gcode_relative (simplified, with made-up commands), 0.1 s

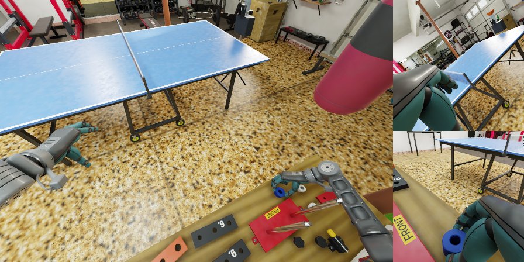R 439 -420 21, -41 29 -87, 58 81 0, 38, tips 15 20 124, 24 73 126, 6 73 125, -10 40 60. L 499 341 366, 39 -1 -92, -92 0 -39, 96, tips 15 12 123, 21 -106 124, 4 -106 125, -13 -107 122. Base. Head -1 52. Camera 235 -2 770, 62 -1 -78, -2 -100 0

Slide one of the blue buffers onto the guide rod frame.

T1 G91 G1 X0.0 Y1.0 Z5.9 A0.0 B0.0 C0.0 S23.2
T1 M100 (thumb) 0.0 1.8 0.2
T1 M100 (ring) 0.0 0.2 -1.5
